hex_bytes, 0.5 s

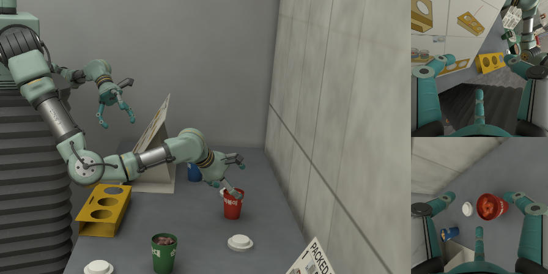R 117 561 1396, 57 64 52, -47 77 -42, 97, tips 0 -57 147, 49 28 146, -49 28 147. L -276 454 1682, 46 57 -68, 21 -81 -55, 98, tips 0 57 147, 49 -28 147, -49 -28 147. Base. Camera 683, 2 29 96, 100 -6 0

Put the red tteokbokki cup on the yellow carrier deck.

80682C9638008008005088008008008008008008008008008047FE8018008008004EA800800800800800800800800800800800800
